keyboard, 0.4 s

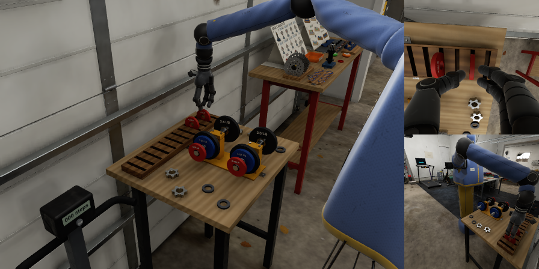R 12 720 1524, 0 100 0, 56 0 83, 25, tips 0 -24 177, 15 23 178, -15 23 178. Base. Camera 831, 0 50 86, 100 -1 0

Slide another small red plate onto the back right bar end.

> d1 w1
